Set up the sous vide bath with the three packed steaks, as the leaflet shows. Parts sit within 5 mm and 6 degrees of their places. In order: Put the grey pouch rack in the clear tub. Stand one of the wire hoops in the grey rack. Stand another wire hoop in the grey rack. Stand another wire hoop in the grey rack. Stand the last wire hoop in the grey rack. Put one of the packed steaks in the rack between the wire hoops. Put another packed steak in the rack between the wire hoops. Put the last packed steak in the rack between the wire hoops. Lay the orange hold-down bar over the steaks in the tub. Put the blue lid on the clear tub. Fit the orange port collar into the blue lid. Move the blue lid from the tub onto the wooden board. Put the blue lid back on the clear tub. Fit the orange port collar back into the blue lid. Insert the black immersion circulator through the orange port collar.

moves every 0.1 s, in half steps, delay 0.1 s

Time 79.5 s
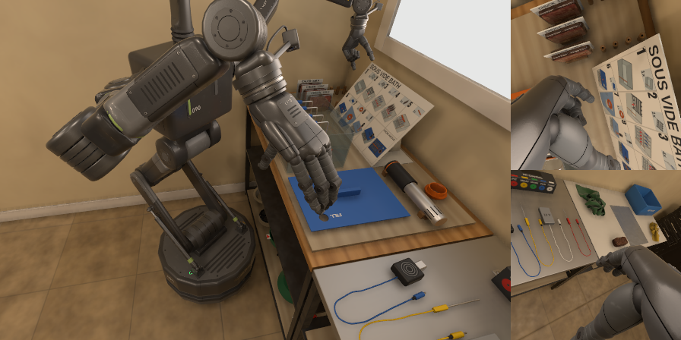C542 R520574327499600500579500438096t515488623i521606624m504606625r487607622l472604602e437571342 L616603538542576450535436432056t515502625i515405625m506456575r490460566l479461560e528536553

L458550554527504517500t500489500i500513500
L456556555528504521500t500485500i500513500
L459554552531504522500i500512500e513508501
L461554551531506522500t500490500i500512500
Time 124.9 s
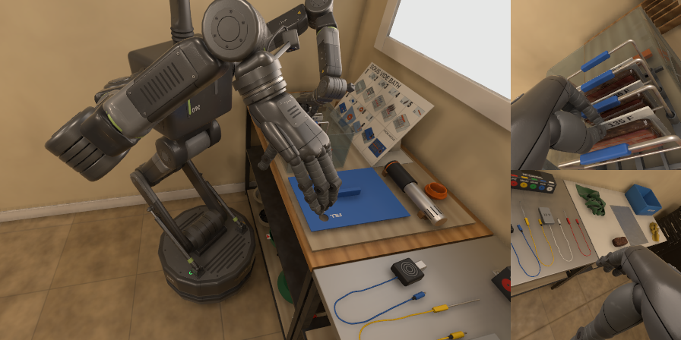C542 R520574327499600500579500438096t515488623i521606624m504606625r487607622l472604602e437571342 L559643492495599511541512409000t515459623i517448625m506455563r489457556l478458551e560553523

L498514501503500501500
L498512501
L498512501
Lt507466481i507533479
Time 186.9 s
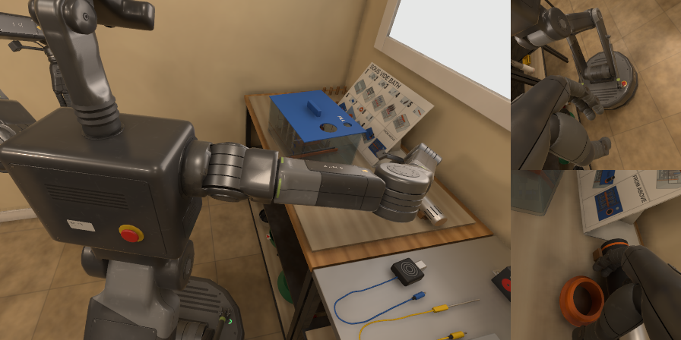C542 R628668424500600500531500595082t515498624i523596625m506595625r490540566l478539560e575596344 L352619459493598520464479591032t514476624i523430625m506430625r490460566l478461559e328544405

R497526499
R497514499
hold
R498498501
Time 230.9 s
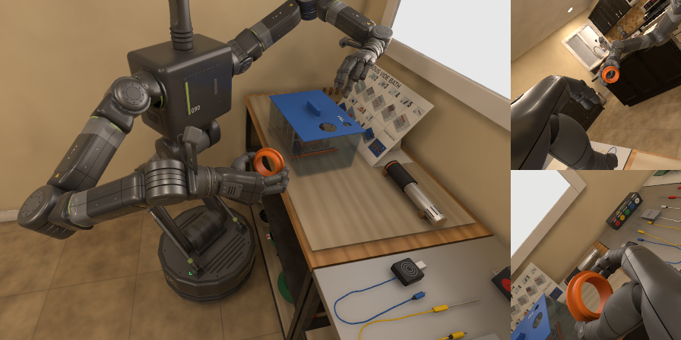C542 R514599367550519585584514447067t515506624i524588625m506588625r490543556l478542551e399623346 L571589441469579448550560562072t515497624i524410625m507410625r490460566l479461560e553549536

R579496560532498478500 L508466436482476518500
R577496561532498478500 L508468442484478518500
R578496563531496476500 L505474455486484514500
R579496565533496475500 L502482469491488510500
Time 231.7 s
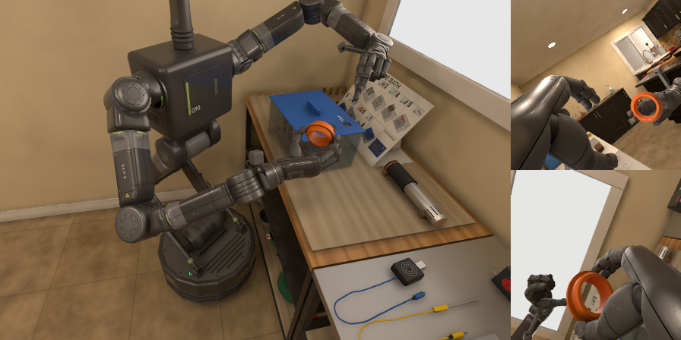C542 R547596392543465583590507457067t515506624i524588625m506588625r490543556l478542551e435649364 L574579423470564430525576560072t515497624i524410625m507410625r490460566l479461560e556551532

R575496560530496479500e593538613
R568496554527498482500t502516500m500492500e585526621
R551496544522498484500e566514600
R532494530515498489500e542500560
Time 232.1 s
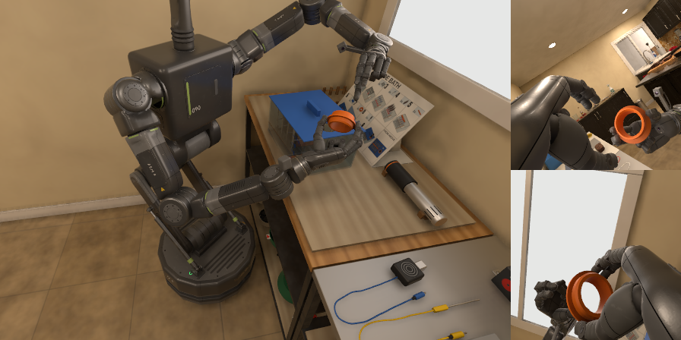C542 R562594403533443575592502460067t515506624i524588625m506588625r490543556l478542551e455658387 L574580423470564429525577559072t515497624i524410625m507410625r490460566l479461560e555551532

R515496515508500494500e519498525
Re508498508
hold
L497498499
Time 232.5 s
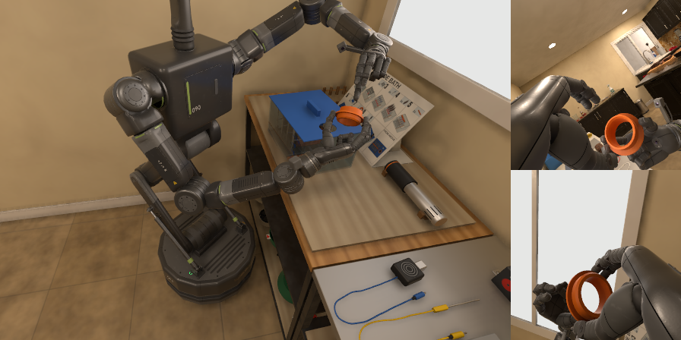C542 R567594407530435570592500461067t516506624i524588625m506588625r490543556l478542551e460658395 L574579423470564429525577559072t515497624i524410625m507410625r490460566l479461560e555551532

hold
hold
hold
R495498498t500516499 L494496500
R492498497 L492496501
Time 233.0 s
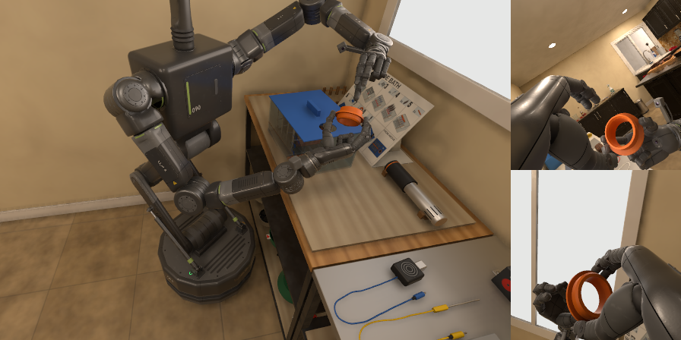C542 R567594407530436570592500461067t516506624i524588625m506588625r490543556l478542551e460658395 L574580423470564429525577559072t515497624i524410625m507410625r490460566l479461560e556551532

hold
hold
hold
L492508486
L484518472502502499500
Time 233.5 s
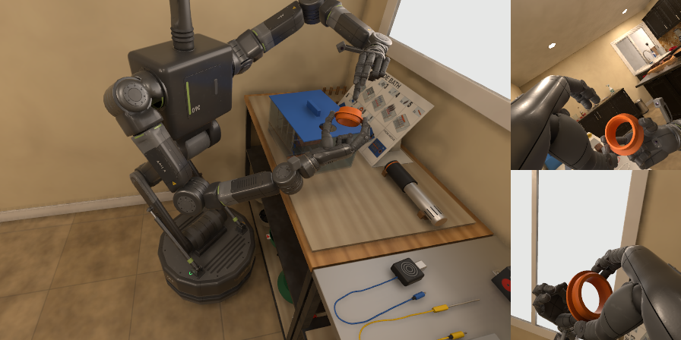C542 R566594407530436570592500461067t516506624i524588625m506588625r490543556l478542551e460658395 L574579424470564429525577559072t515497624i524410625m507410625r490460566l479461560e555551533

L479526459
L477528455503500501500
L479528461
L482524468502500499500
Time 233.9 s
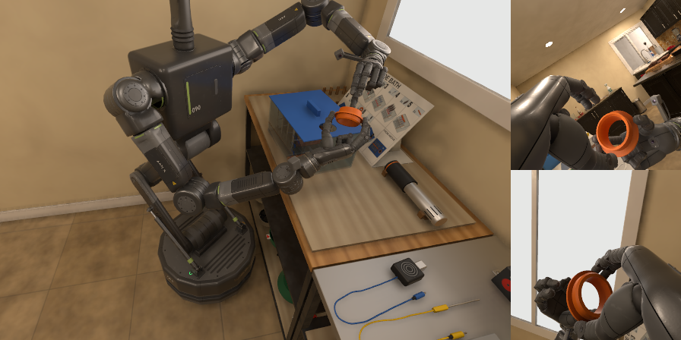C542 R567594407530436570592500461067t516506624i524588625m506588625r490543556l478542551e460658395 L571584417470565431525576560072t515497624i524410625m507410625r490460566l479461560e557552527

L486520476
L488516481
L491510489
hold
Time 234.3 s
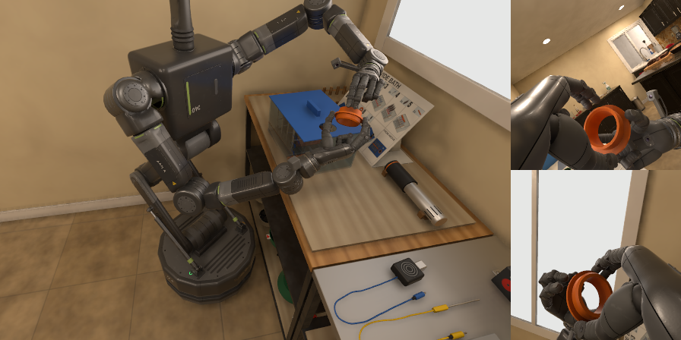C542 R567594407530436570592500461067t516506624i524588625m506588625r490543556l478542551e460658395 L568589411470566431525575561072t515497624i524410625m507410625r490460566l479461560e559553523

hold
hold
Lt500493500i500505500m499505500
hold
Li500505500m500505500
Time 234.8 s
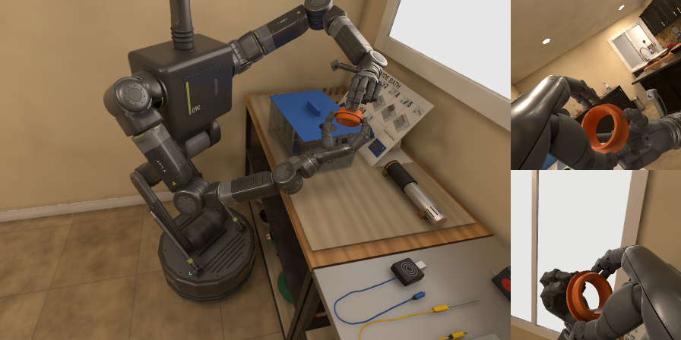C542 R567594407530436570592500461067t516506624i524588625m506588625r490543556l478542551e460658395 L568590411470566431525575561067t515494624i524412625m506412625r490460566l479461560e559553523

Lt500494500i500505500m500505500
Rt499516499 Lt500495500i500505500m500505500
Lt500495500i500505500m500505500
Lt500501500i500505500m500505500
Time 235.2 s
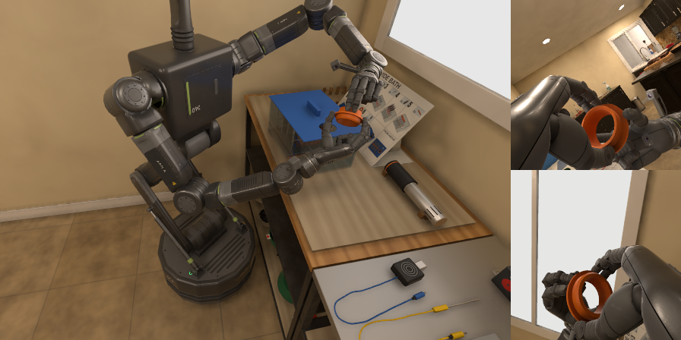C542 R567594407530436570592500461067t515506624i524588625m506588625r490543556l478542551e460658395 L568590411470566431525575561055t515488624i524418625m506418625r490460566l479461560e559553523

Li500505500m500499500
Lt501496500i500501500m500501500
Lt501488499i500502499m500503499r500500498l500500498
Lt501483498i499504499m500507498r500500497
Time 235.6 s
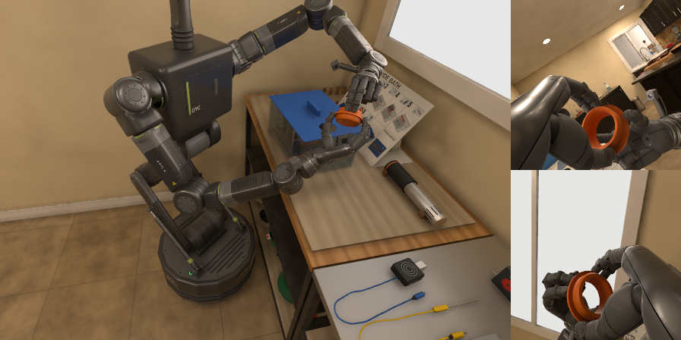C542 R567594407530436570592500461067t514506624i524588625m506588625r490543556l478542551e460658395 L568590411470566431525575561054t515489624i524421626m506419625r490460566l479461560e559553523

Lt501484499i499506500m500507499l501500497
Li499508500m500508499r500500497
Rt502516500 Lr500500497l501499497
R498498501 Lt501485498
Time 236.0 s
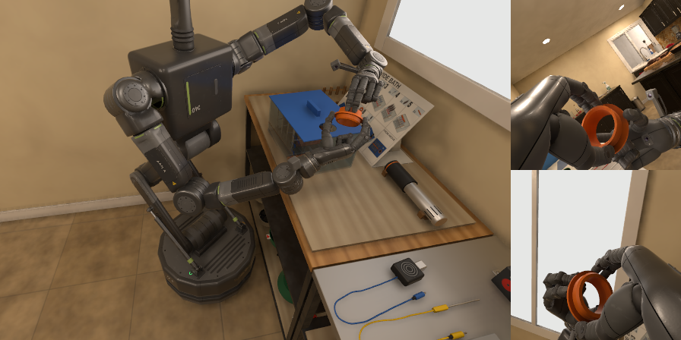C542 R567594407530436570592500461067t514506624i524588625m506588625r490543556l478542551e460658395 L568590411470566431525575561051t515487624i524421626m506420625r491460562l479461557e559553523

Lr500500497l500500498
Lt501484498l500500498
Lr499500497l500500498
hold
Rt501512499i499494500m500494499 Lr500499498l500499498
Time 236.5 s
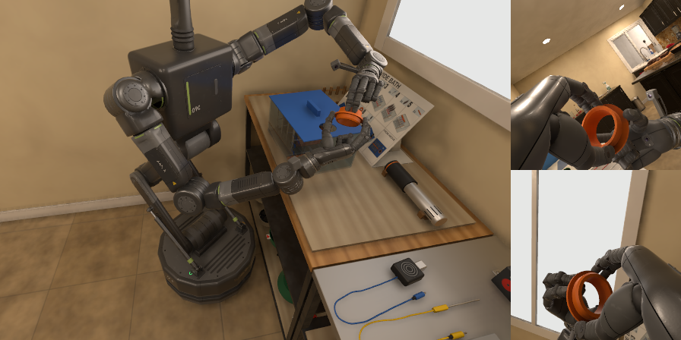C542 R567594407530436570592500461068t515505624i524588625m506588625r490543556l478542551e460658395 L568590411470566431525575561051t515487624i524421626m506420625r490460558l479460553e559553523

Rt500504500i500498500m500498500
Rt500499500i500501500m500501500
Rt500499500i500502500m500502500 Lr499499499l500499499
Rt500499500i500502500m500502500
Rt500498500i500503500m500503500
Rt500495500i500506500m500505500r500499501l500499501 Lr500498500
Rt500490500i500510500m500510500r500499502
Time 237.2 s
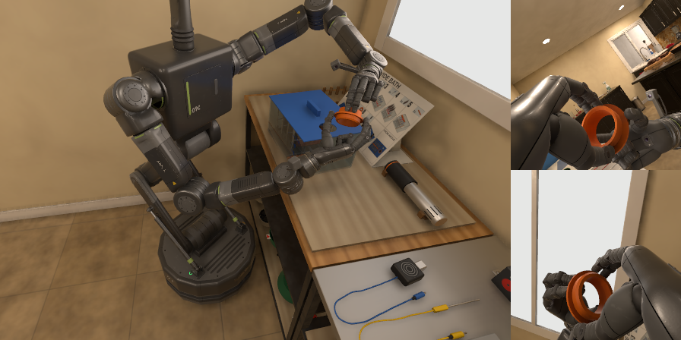C542 R567594407530436570592500461074t515502624i524591625m506591625r490543556l478542551e460658395 L568590411470566431525575561051t515487624i524421626m506420625r490459556l478458551e559553523

Rt500488499i499509500m500512500r500498506l501498505
Rr500499504l501499503
Ri500504500r500498507l501499506
Rr500499505
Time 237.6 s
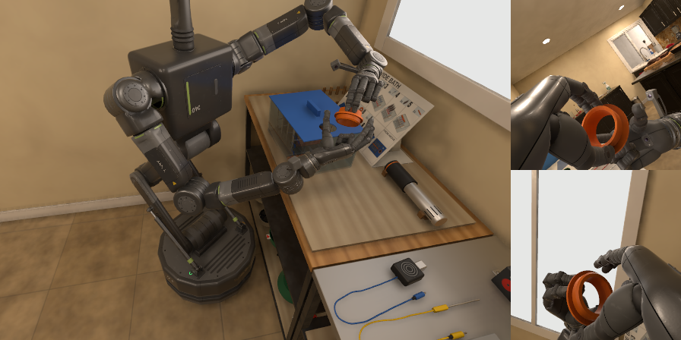C542 R567594407530436570592500461096t515490623i523602625m507603625r490541561l478540555e460658395 L568590411470566431525575561051t515487624i524421626m506420625r490457556l478458551e559553523

Ri500502500l500499504
Rr500500502l500500502
Rl500500501
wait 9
R495498498
R491508489e492502490
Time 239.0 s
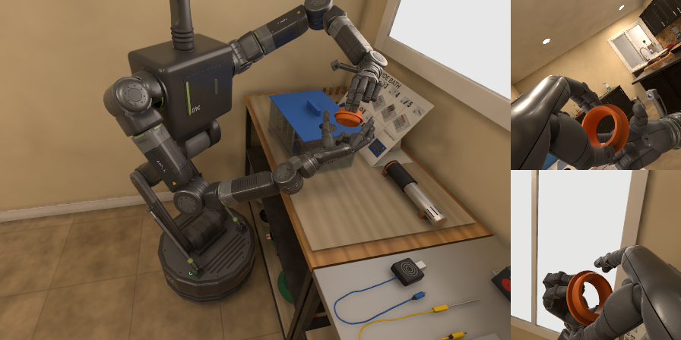C542 R567594407530436570592500461096t515489623i524603625m507604625r490540566l478539559e460658395 L568590411470566431525575561051t515487624i524421626m506420625r490457556l478458551e559553523

R488518477e485502485
R485526469
R482528466 L498496501
R482526468 L503488512
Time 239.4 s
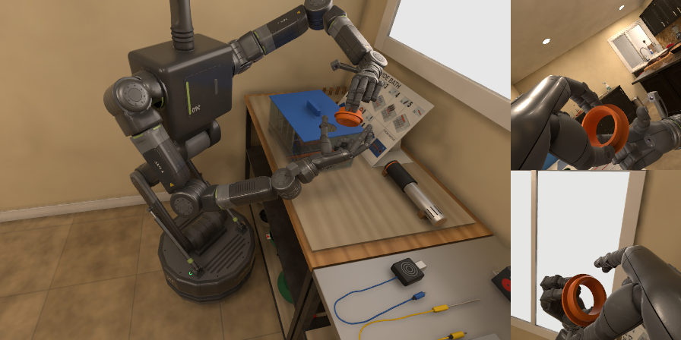C542 R565597404530436570592500461096t515489623i524603625m507604625r490540566l478539559e457658393 L568590411470566431525575561051t515487624i524421626m506420625r490457556l478458551e559553523

R487520473 L507478527504502498500
R492510486 L508482544510504494500
L505496554517508489500
R496498500 L503512559522510484500
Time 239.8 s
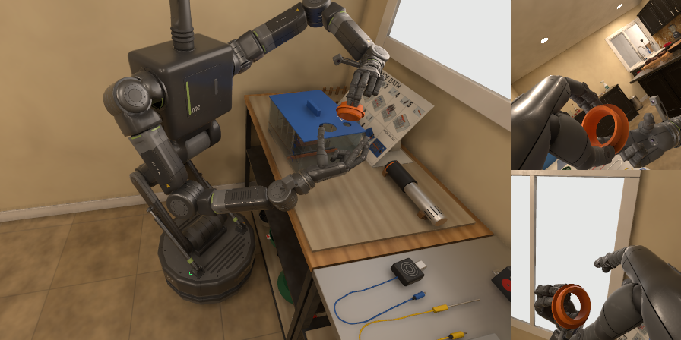C542 R563602398530436570592500461096t515489623i524603625m507604625r490540566l478539559e455660393 L570587416470568433527573563051t515487624i524421626m506420625r490457556l478458551e557551525

L502522562527512482500
L501526565531514481500
L501526565531516481500e482480510
L501526565531514481500e486488514
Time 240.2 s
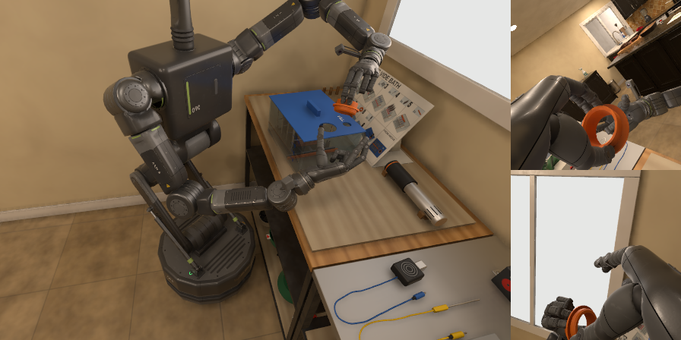C542 R563602398530436570592500461096t515489623i524603625m507604625r490540566l478539559e455660393 L571592429474582449540557571051t515487624i524421626m506420625r490457556l478458551e553545528

L501528565530514479500e486486512
L499526565530514479500e482482510
L499528565531516481500e487490510
L499528565531514481500e487490510
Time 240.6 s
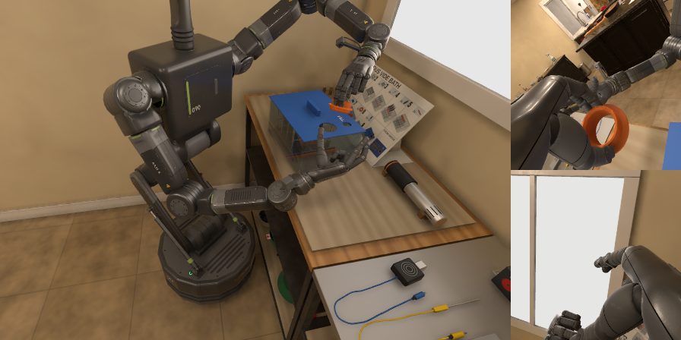C542 R563602398530436570592500461096t515489623i524603625m507604625r490540566l478539559e455660393 L572599443483593469554535576051t515487624i524421626m506420625r490457556l478458551e550542531

L501532565531514481500e490494513
L499540559527514482500e495500513
L498554553525512483500e499504509
L498566536519508488500
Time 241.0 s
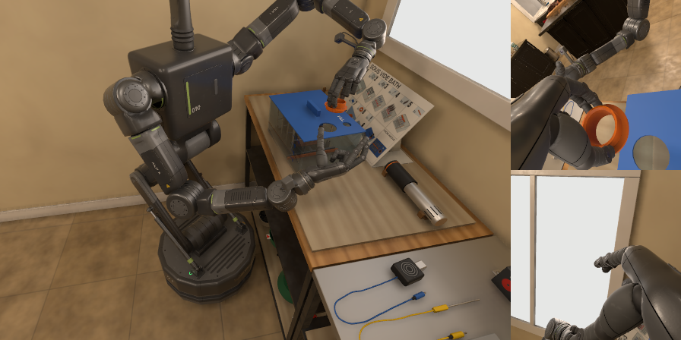C542 R563602398530436570592500461096t515489623i524603625m507604625r490540566l478539559e455660393 L573606457493599490565512575051t515487624i524421626m506420625r490457556l478458551e548541534

L497568519510504494500
L497560508
L499542503
L498522501t500484498i499507499m500507499r500500499
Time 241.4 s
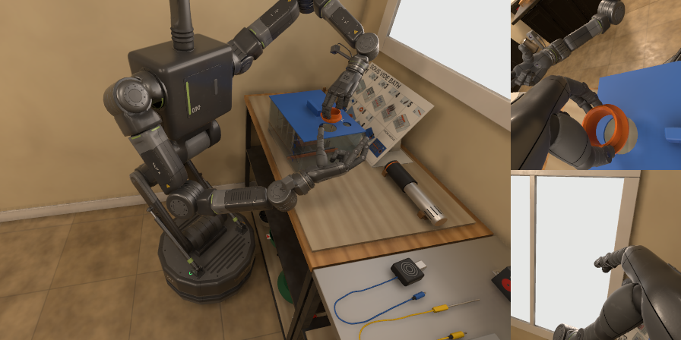C542 R563602398530436570592500461096t515489623i524603625m507604625r490540566l478539559e455660393 L573620462498600499568502573051t515487624i524421626m506420625r490457556l478458551e549543534

hold
hold
hold
hold
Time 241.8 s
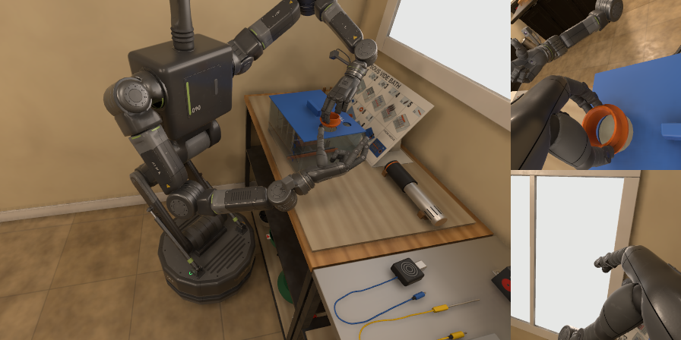C542 R563602398530436570592500461096t515489623i524603625m507604625r490540566l478539559e455660393 L573623463498600499568502573051t514487624i524421626m506420626r490457556l478458551e550544534

L495508498501502497500
L493520499
L493524499
L496522500
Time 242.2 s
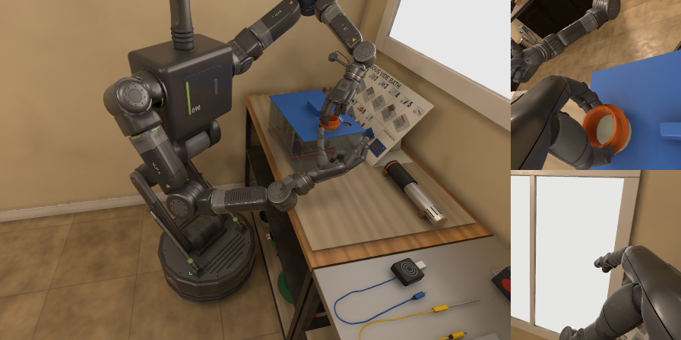C542 R563602398530436570592500461096t515489623i524603625m507604625r490540566l478539559e455660393 L573625462499600500569501573051t514487624i524421626m506420626r490457556l478458551e551545533

L496518502
L496516502
hold
L497502499
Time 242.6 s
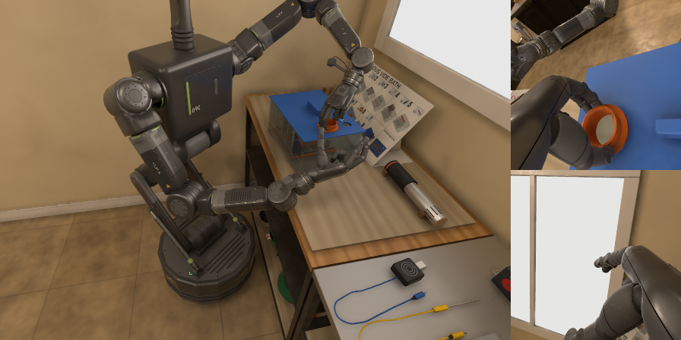C542 R563602398530436570592500461096t515489623i524603625m507604625r490540566l478539559e455660393 L573630463499600500569501573051t514487624i524421626m506420626r490457556l478458551e552546533

hold
hold
hold
R487498484496502506500 L497494499t501492499i499504499m500504499
R475496467490506513500 L497490499t500501500i500501500m500501500
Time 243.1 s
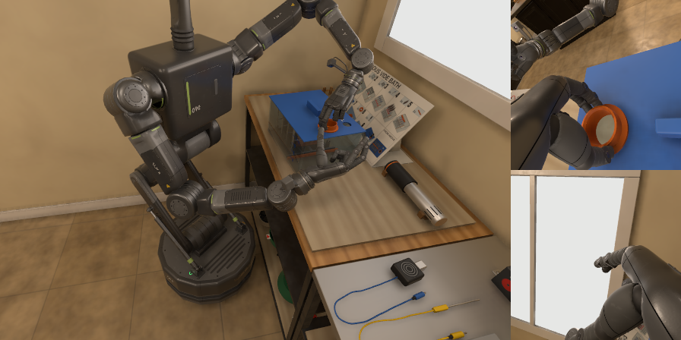C542 R563602398530436570592500461096t515489623i524603625m507604625r490540566l478539559e455660393 L573630463499600500569501573051t514487624i524421626m506420626r490457556l478458551e552547533

R459496443484508520500 L496478500i500499500m500499500
R446496427480510524500 L496466500t500501500i500498500m500498500
R439496417478514526500 L496450500t500501500i500497500m500497500
R439496415477514529500e396412364 L495440504t500502500i500497500m500497500
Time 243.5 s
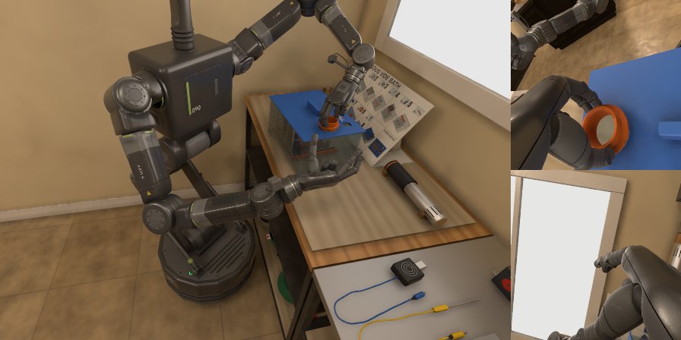C542 R555602386543450575589509454096t515489623i524603625m507604625r490540566l478539559e443656376 L573625463499600500569501573055t514489624i524419625m506418626r490457556l478458551e551545533

R439496417476514532500 L490450522t500506500i500493500m500493500r500501504l500501503
R439496415476514532500 L484468544t501505500
R439496415476514530500 L473482570t501504500m500496500r500502507l501502506
R441494416476514530500 L465486588
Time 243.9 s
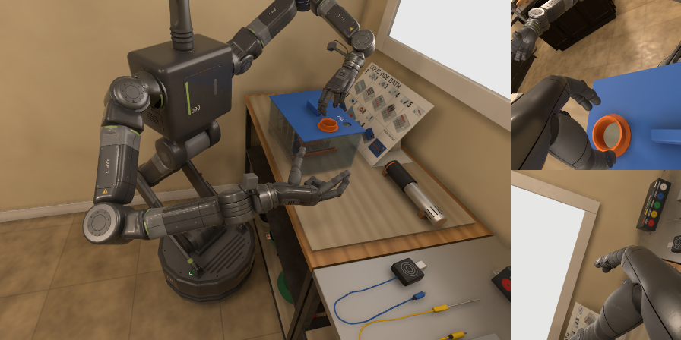C542 R544603369559473576580518444096t515489623i524603625m507604625r490540566l478539559e423636351 L571617468500600499568501573067t514494624i524412625m506412626r490458559l478459553e546542538

R441494416474514532500 L462486596502500499500r500500503l500500503
R441494416476514532500 L464488591r500500502l500500502
R441496416476514530500 L473490570r500500502l500500502
R443498415476514530500 L481494549
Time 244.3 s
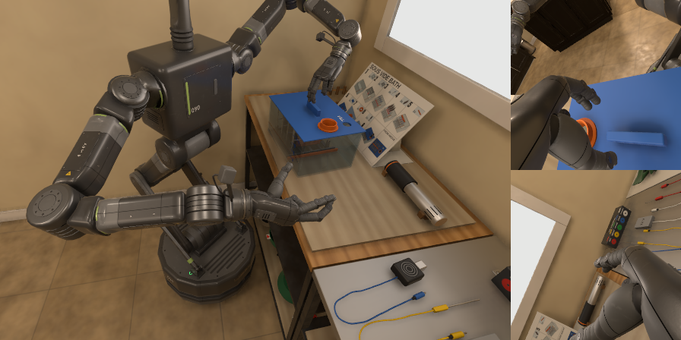C542 R533603352570499572570524433096t515489623i524603625m507604625r490540566l478539559e407616342 L564615486500600499568500573068t515495624i524412625m506411626r490459564l478460558e536544555

R446498416476512532500 L492496523r500500502
R446498416476512532500 Lr500501501
R446496416476514532500
R445496419476514532500 L500498500500500500500
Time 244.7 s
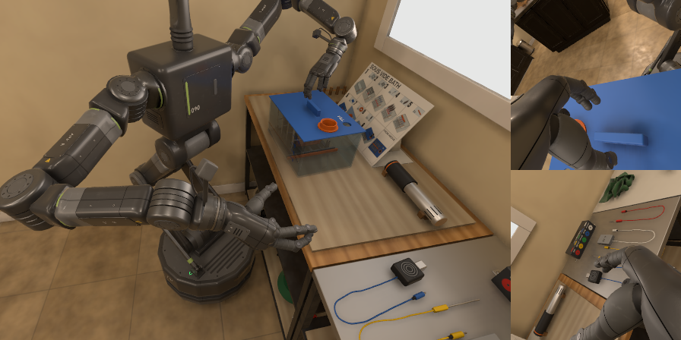C542 R522604335573526563558526422096t515489623i523603625m507604625r490540566l478539559e398606341 L562614491500600500568500573068t515495624i524412625m506411626r490460566l478461559e532545560

R446496418476514530500 Ll500500501
R447498420476514530500
R447498420476514530500e493474499
R447498420476514532500e499476498 L502500499
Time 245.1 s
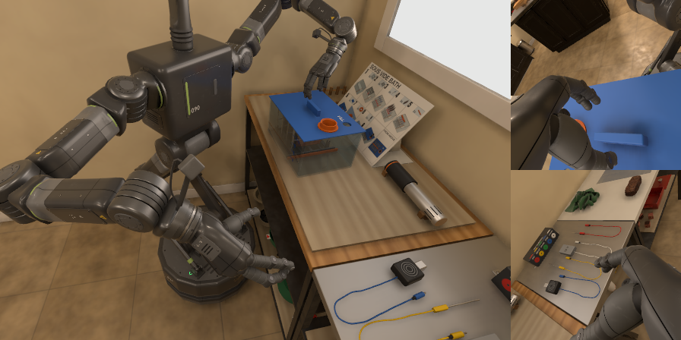C542 R511605318571551549544523413096t515489623i523603625m507604625r490540566l478539559e395600342 L562614491500600500568500573068t515495624i524412625m506411626r490460566l478461560e532545560

R447496420476514532500e506482498
R450496421476514532500e509484496
R449500419476514532500
R450500421476514530500
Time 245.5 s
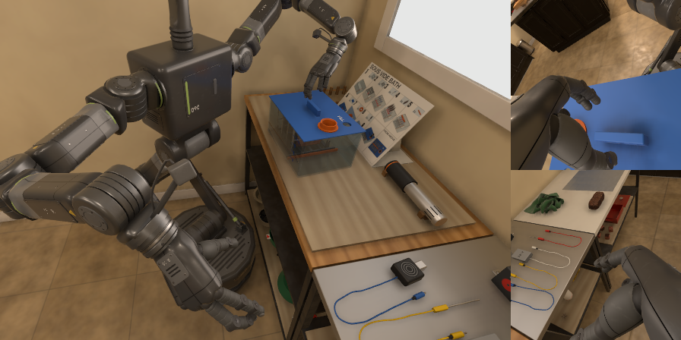C542 R499605301561572533531516406096t515489623i523603625m507604625r490540566l478539559e395596341 L562614490500600500568500573068t515495624i524412625m506411626r490460566l478461560e532545560

R450498421476514530500
R450500421476514532500
R452500420476514532500
R452500420474514532500
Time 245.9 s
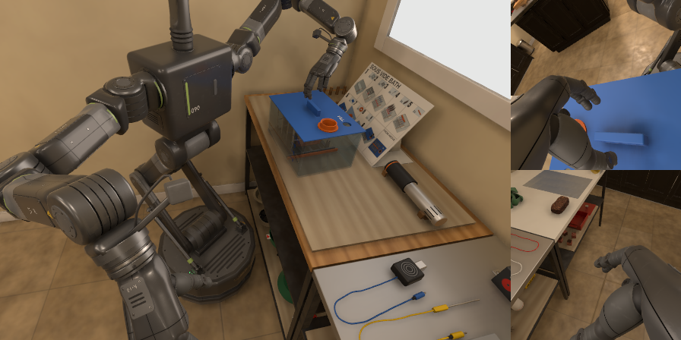C542 R488606284546587514520506402096t515489623i523603625m507604625r490540566l478539559e398594340 L562614490500600500568500573068t515495624i524412625m506411626r490460566l478461560e532545560

R452500422474514530500
R452500422476514530500
R450502421476514530500e520488496
R450502421476516530500e522484495
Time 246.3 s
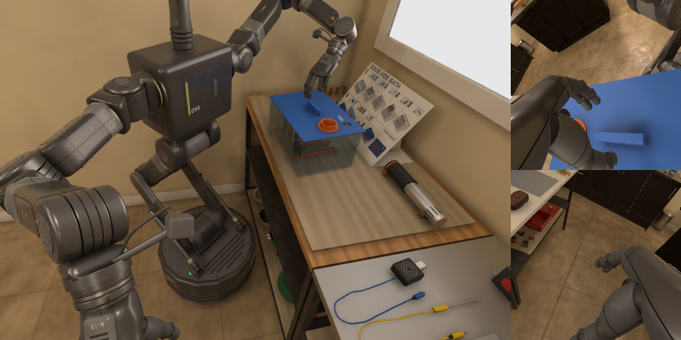C542 R478607267527596495510492401096t515489623i523603625m507604625r490540566l478539559e403592339 L562614490500600500568500573068t515495624i524412625m506411626r490460566l478461560e532545560

R453500424476514530500e524490496
R457502429477512529500
R468502444481510523500
R478502464486508514500
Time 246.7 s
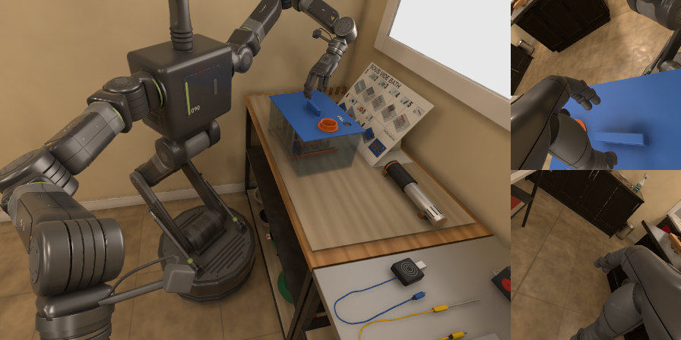C542 R468607251506598479505478402096t515489623i523603625m507604625r490540566l478539559e408590338 L562614490500600500568500573068t515495624i524412625m506411626r490460566l478461560e532545560

R489498483
R496498495
hold
R501498502
hold
